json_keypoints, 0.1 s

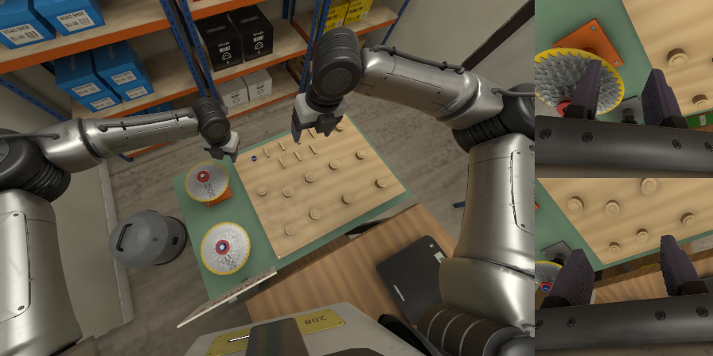R 460 -170 312, 0 0 -100, 3 -100 0, 69. L 517 66 169, 0 0 -100, -40 -92 0, 44. Base. Camera 215 -11 686, 35 -7 -93, -19 -98 0
{"right": {"points": [460.1, -169.2, 432.3, 458.9, -124.9, 312.2, 461.7, -214.1, 312.4]}, "left": {"points": [517.3, 66.5, 289.1, 504.5, 37.1, 169.2, 529.9, 95.7, 169.1]}, "base": [0.0, 0.0, 0.000]}

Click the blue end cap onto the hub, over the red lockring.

{"right": {"points": [460.0, -169.6, 432.3, 458.8, -125.3, 312.2, 461.7, -214.5, 312.4]}, "left": {"points": [537.6, 31.9, 252.2, 529.3, 0.9, 132.2, 545.5, 62.7, 132.2]}, "base": [0.0, -0.1, 0.000]}
